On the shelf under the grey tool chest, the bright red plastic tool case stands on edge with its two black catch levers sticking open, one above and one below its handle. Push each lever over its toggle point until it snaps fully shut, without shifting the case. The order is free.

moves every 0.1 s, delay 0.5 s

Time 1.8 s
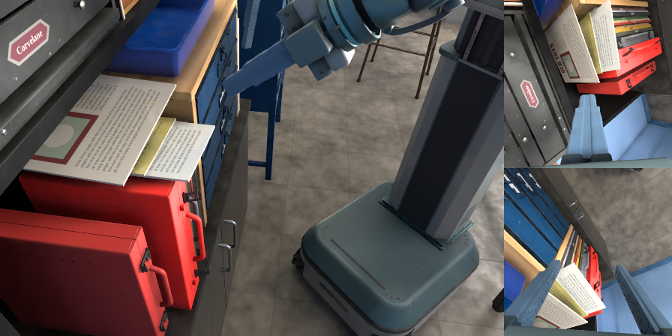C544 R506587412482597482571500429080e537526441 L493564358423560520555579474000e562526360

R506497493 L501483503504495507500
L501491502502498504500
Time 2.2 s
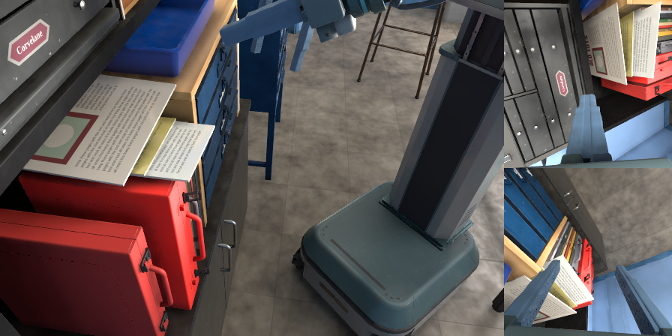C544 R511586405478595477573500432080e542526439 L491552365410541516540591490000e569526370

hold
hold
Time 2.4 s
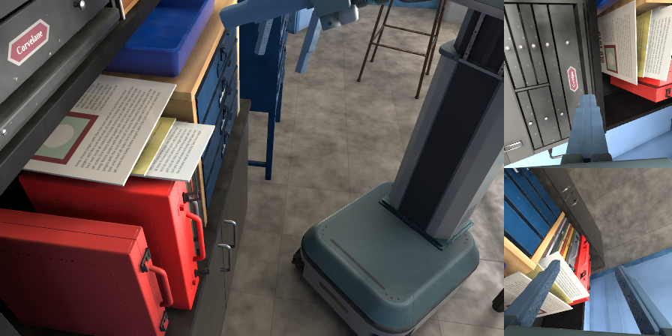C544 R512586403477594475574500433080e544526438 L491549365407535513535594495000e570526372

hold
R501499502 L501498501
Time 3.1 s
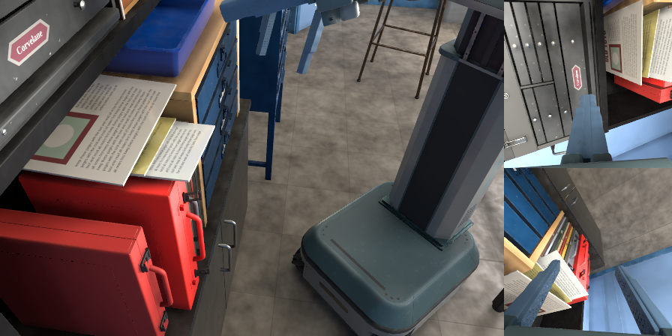C544 R512586403477594475574500433080e544526438 L491548366407534513534594495000e571526372

R501501500 L501501501
R501504500e500506500 L501504501e500506500
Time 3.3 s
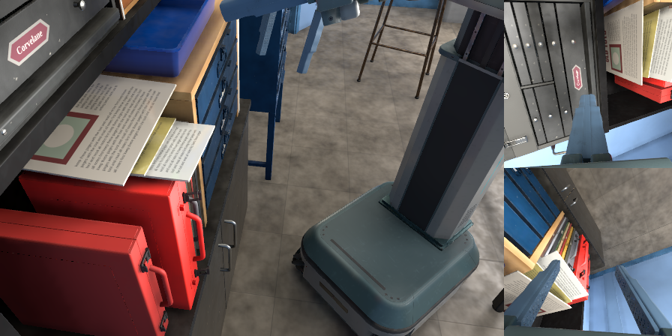C544 R512586404477594475574500433080e544526438 L491548366407534513534594495000e571526372

R501509500e500510501 L501509501e500510500
R501513501e500514501 L501513501e500514500
R501517501e500518501 L501517501e500518500
R501520501e500520500 L501520501e500520500
R500524501e499522499 L501524501e499522500
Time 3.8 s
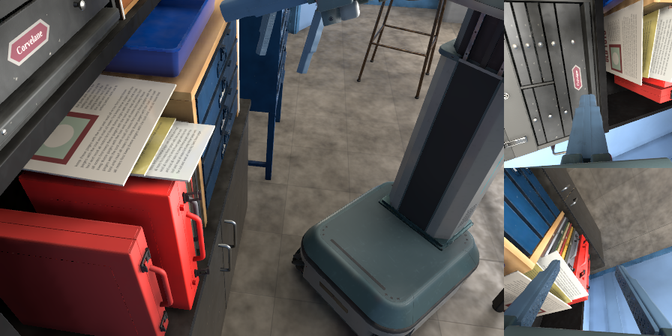C544 R512586403477594475574500433080e544527438 L491549366407534513534594495000e571527372

R500527500e497523498 L501527500e499523500
R501528500e498523498 L501527500e499523499
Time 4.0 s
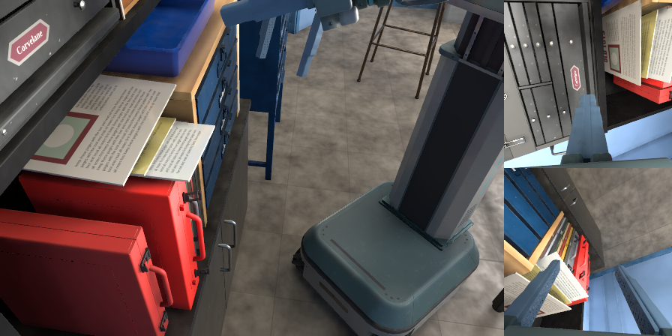C544 R512588403477594475574500433080e544530438 L491551366407534513534594495000e571530372

R501527500e499523499 L501526501e499523500
R501527501e500523500 L501525501e499523500
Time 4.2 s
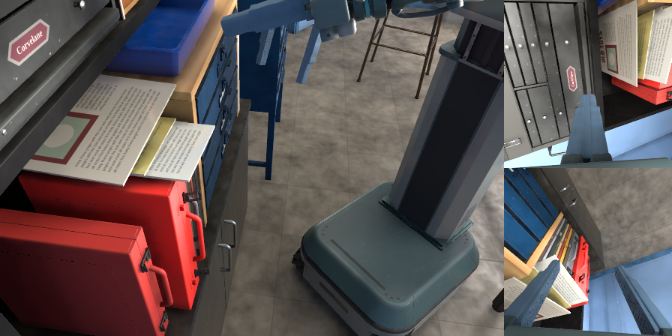C544 R512593404477594475574500433080e544535438 L491555366407534513534594495000e571535372

R501526501e500523500 L501524501e499523500
R501526501e500523501 L501523501e500523499
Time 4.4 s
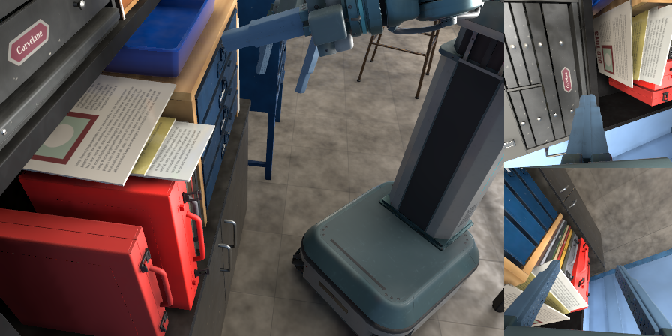C544 R512598404477594475574500433080e544540438 L492560366407535513534594495000e571540372

R501528501e499523500 L501525501e499523500
R501528501e499523499 L500525500e499523499
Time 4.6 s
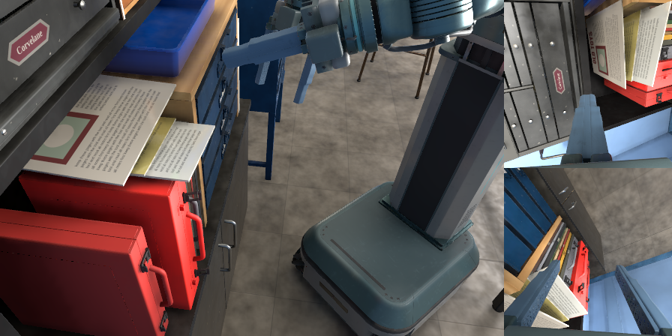C544 R512603403478595476574500433080e544545438 L492566366407536513535593495000e571545372

R500528500e499523499 L500525500e499523499
R500526500e500523501 L501523501e500523500
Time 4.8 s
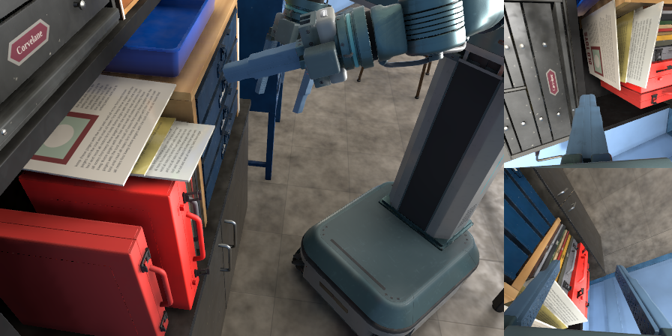C544 R512608403478595476574500433080e544550438 L492571366408536513535593495000e571550372

R501526501e500523501 L501523501e500523500
R501526501e500523501 L501524501e500523500
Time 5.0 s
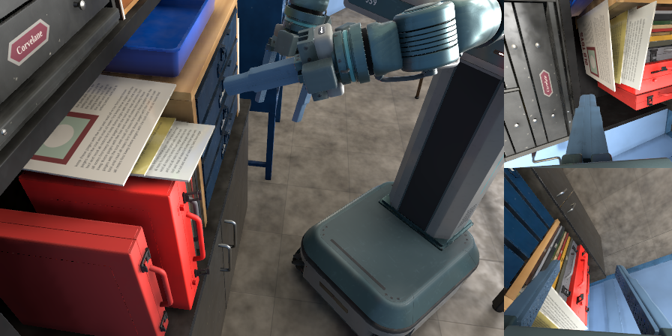C544 R512613403478594476574500433080e544555438 L492576366407536513535593495000e571555372

R501527500e500523500 L501524501e500523500
R501527500e499523500 L501524501e500523500
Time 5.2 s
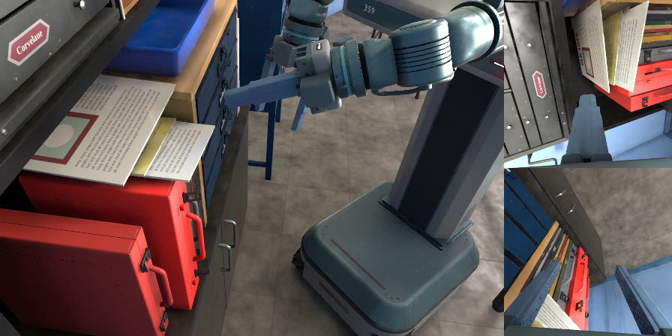C544 R512618404478595476574500433080e543560438 L491581366408536513535593495000e570560372

R501527501e500523500 L501524500e499523499
R500527501e500523500 L501524500e499523499
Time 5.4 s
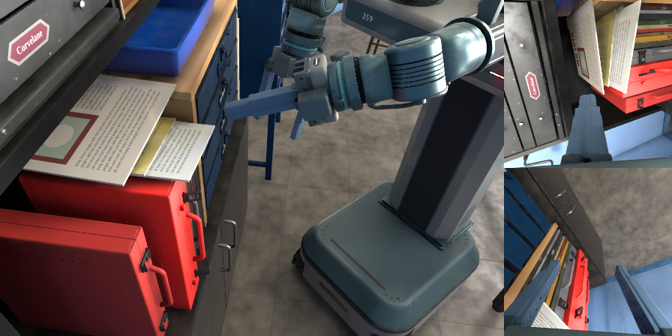C544 R512623403478595476574500433080e544565438 L492586366407536513535593495000e571565372

R500526501e500523500 L501524501e500523500
R501527500e500523500 L500525501e499523500
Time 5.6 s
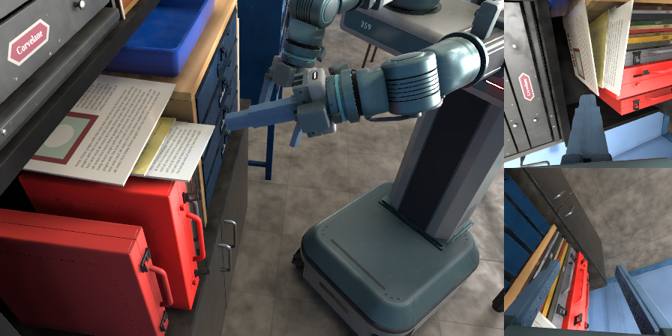C544 R512628403478594476574500433080e544570438 L492591366407536513535593495000e571570372

R501526500e500523500 L500524501e499523500
R501527500e500523500 L501524500e500523499
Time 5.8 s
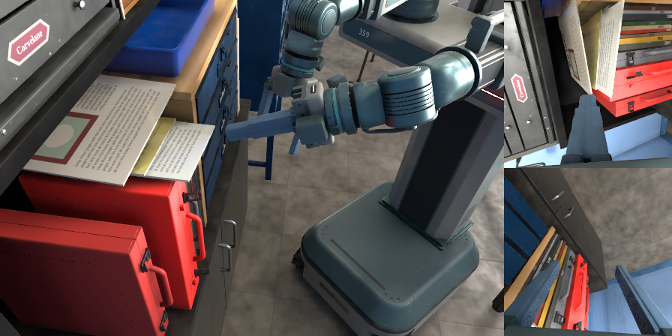C544 R512633403478595476574500433080e544575438 L492596366407536513535593495000e571575372

R501526501e500523501 L501523500e500523500
R501527501e500523500 L501524501e500523500
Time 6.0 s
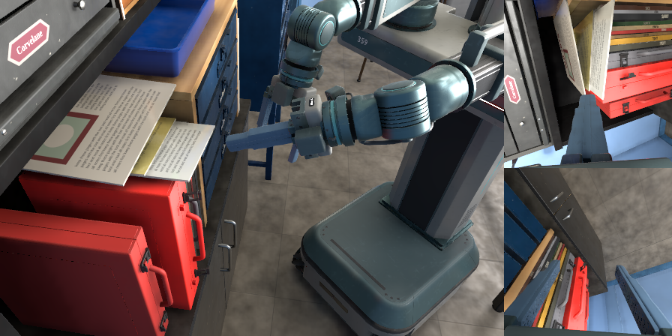C544 R512638404478595476574500433080e544580438 L492601366407536513535593495000e571580372

R500527501e499523500 L501524501e499523500
R500527500e499523500 L501524501e500523500
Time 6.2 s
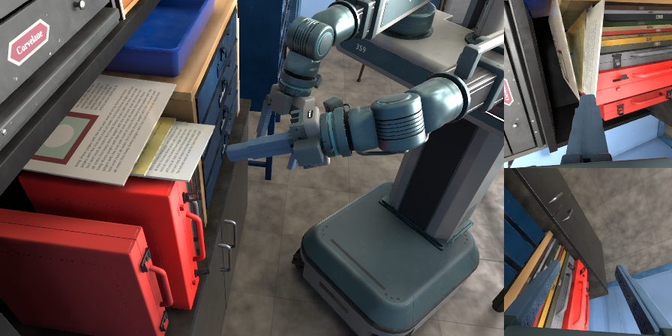C544 R512643403478595476574500433080e544585438 L491606366408536513535593495000e570585372

R501526500e500523500 L500524500e499523499
R501524500e501523501 L500522500e500523499
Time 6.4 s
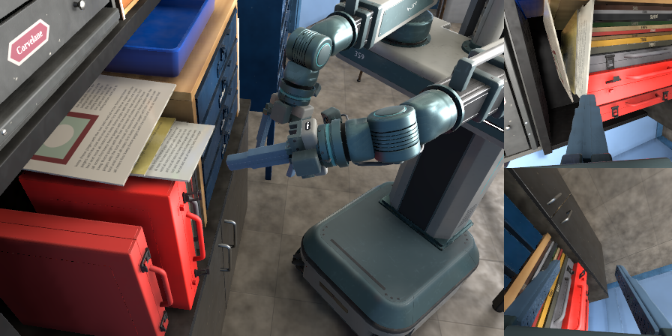C544 R512648403478595476574500433080e544590438 L492611366407536513535593495000e571590372

R500521501e502523503 L501519501e501523500
R500517501e502519503 L501515501e501519500
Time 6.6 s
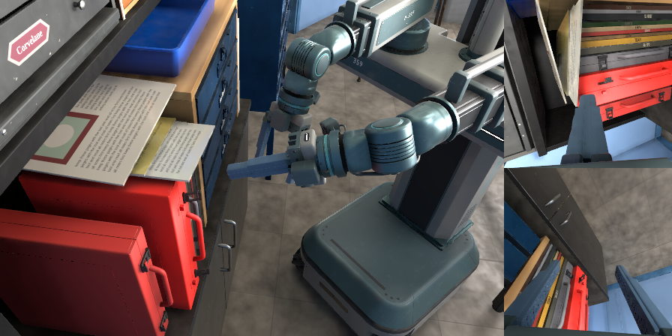C544 R512653404478595476574500433080e544595438 L492616366407536513535593495000e571595372

R501511501e501512501 L501510500e500512500
R501505500e501506500 L501505500e500506499
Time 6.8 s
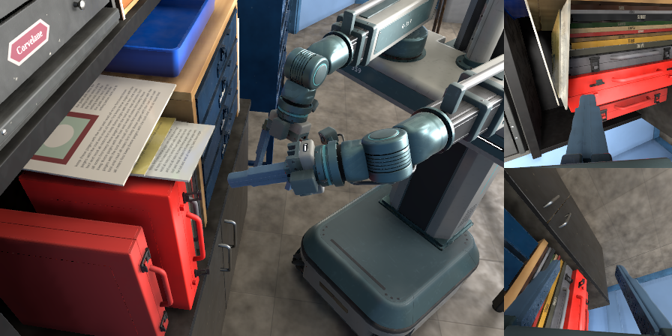C544 R512658403478595476574500433080e544600438 L492621366407535513535593495000e571600372

hold
hold
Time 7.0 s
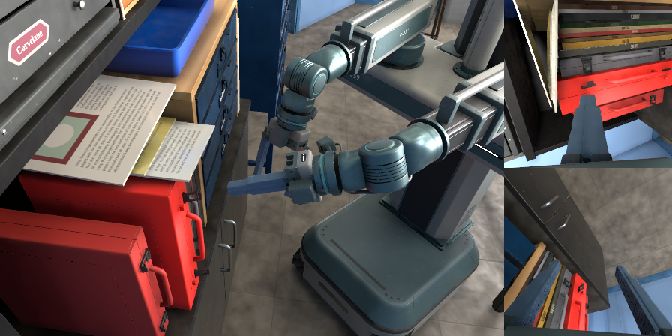C544 R512663403477594476574500433080e544605438 L491626366407535513535594495000e571605372

L498498503
L487499514
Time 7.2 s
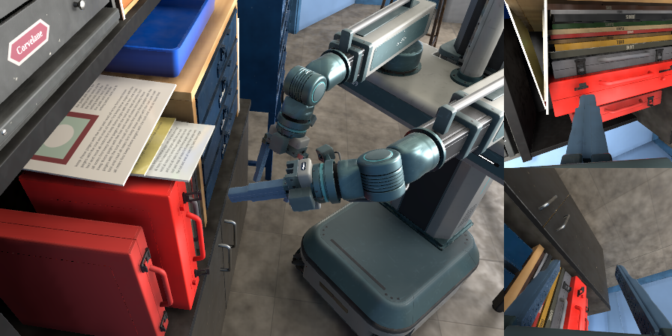C544 R512666404477594475574500433080e544608438 L492629366407534513534594495000e571608372

L475499524
L473499524
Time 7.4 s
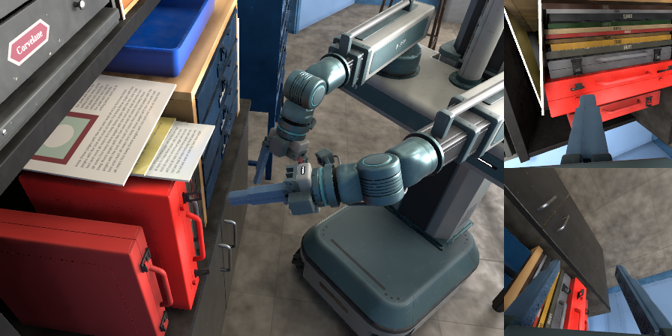C544 R512667403477594475574500433080e544608438 L492630366407534513534594495000e571608372

L478499516
L483499507
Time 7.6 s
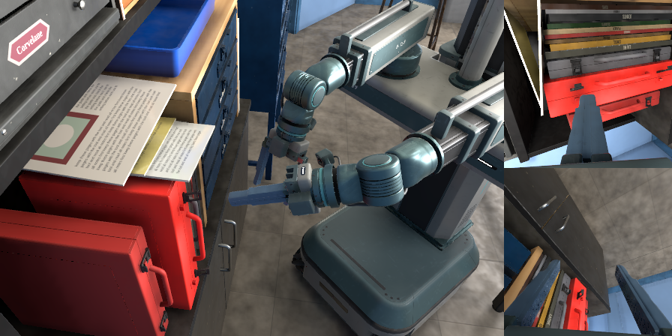C544 R512667403477594475574500433080e544608438 L492630366407534513534594495000e571608372

L486498502
L490498497
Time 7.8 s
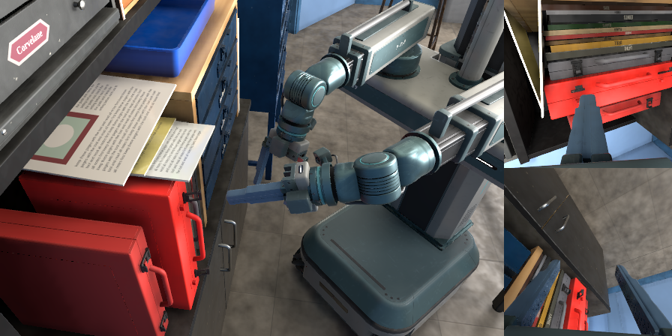C544 R512667403477594475574500433080e544608438 L488630369407534513534594495000e566608376

L495498495
L501499493
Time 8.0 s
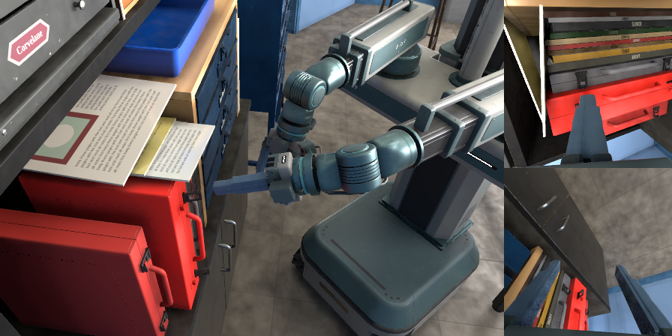C544 R512667403477594475574500433080e544608438 L482630374407534513534594495000e562608379

L505499493
L505498493
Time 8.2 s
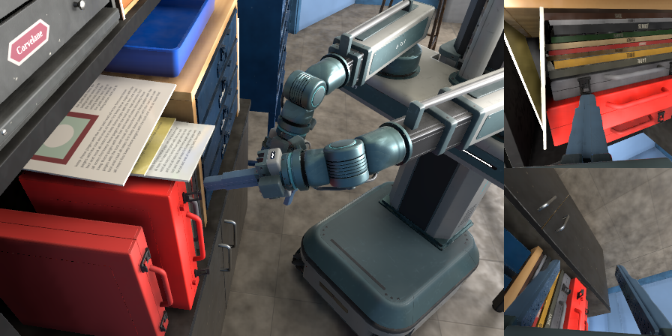C544 R512667403477594475574500433080e544608438 L479630375407534513534594495000e559608379

L504498493
L503499492
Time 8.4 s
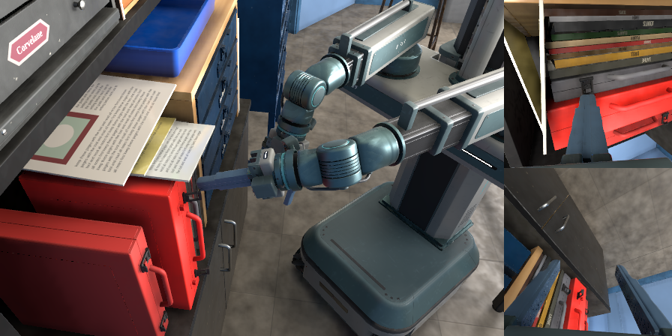C544 R512667403477594475574500433080e544608438 L476630374407534513534594495000e557608378

L503499492
L501499492
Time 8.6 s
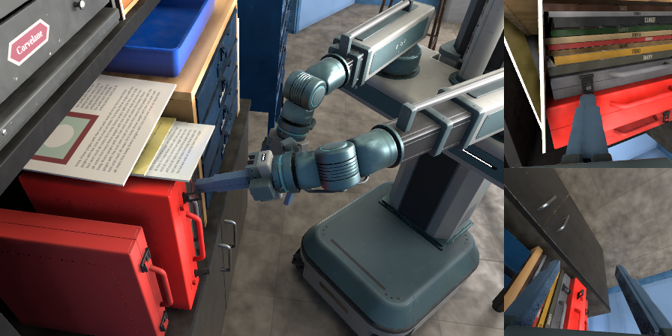C544 R512667403477594475574500433080e544608438 L477630373407534513534594495000e558608376

L500499492
L498499492
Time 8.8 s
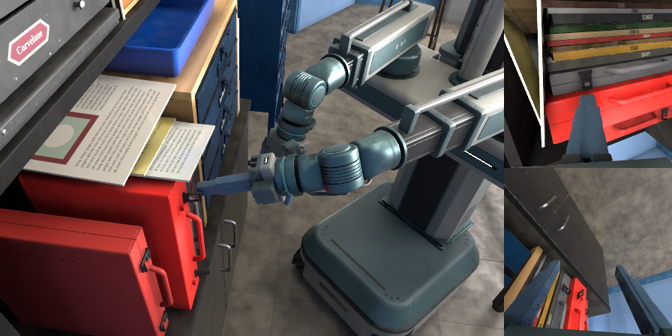C544 R512667404477594475574500433080e544608438 L478630371407534513534594495000e558608375

L497499493
L495499494
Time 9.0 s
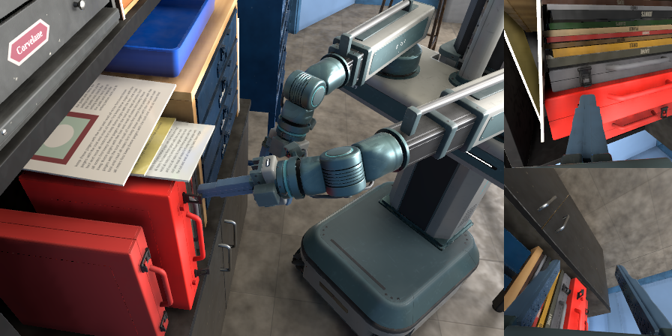C544 R512667404477594475574500433080e544608438 L478630369407534513534594495000e559608374

L494498495
L494498496
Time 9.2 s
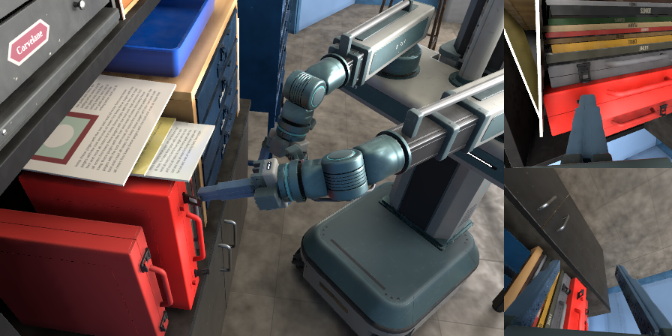C544 R512667403477594475574500433080e544608438 L478630368407534513534594495000e558608372

L494499497
L494499498
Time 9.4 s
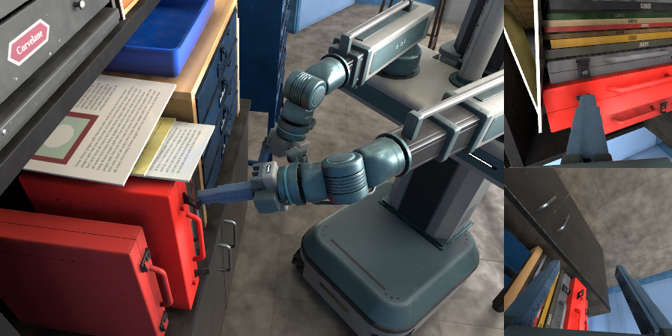C544 R512667403477594475574500433080e544608438 L478630366407534513534594495000e558608371

L494499499
L496499500
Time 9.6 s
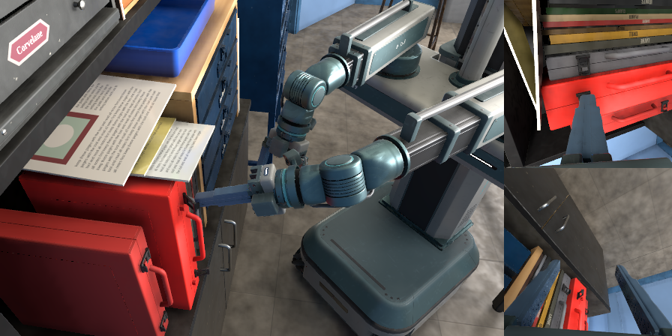C544 R512667403477594475574500433080e544608438 L477630365407534513534594495000e556608369

L497499500
hold
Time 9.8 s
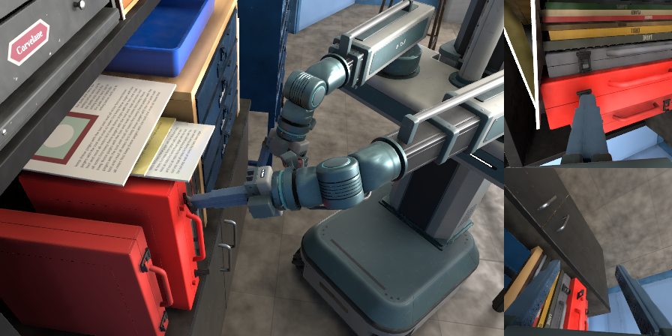C544 R512667403477594475574500433080e544608438 L475630364407534513534594495000e555608369

L500498501
L505498501
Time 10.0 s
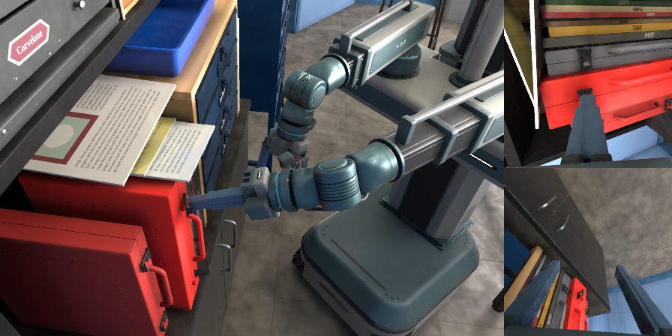C544 R512667403477594475574500433080e544608438 L474630363407534513534594495000e554608368

L511498502
L522499504
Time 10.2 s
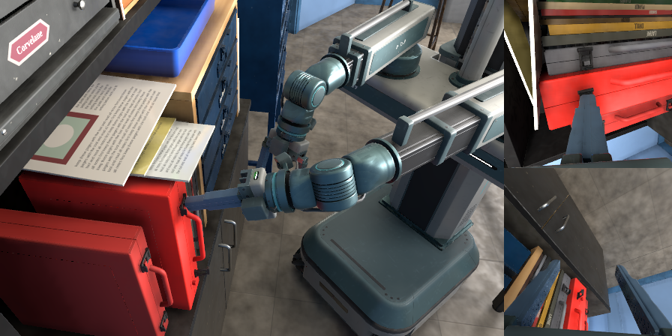C544 R512667403477594475574500433080e544608438 L473630363407534513534594495000e553608368

L530499507
L530498510
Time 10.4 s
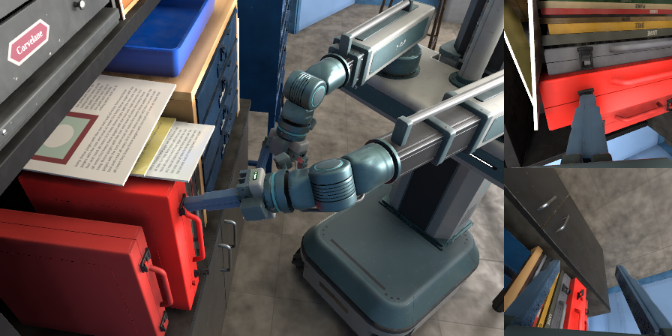C544 R512667403477594475574500433080e544608438 L473630363407534513534594495000e553608368

L524498512
L513499508
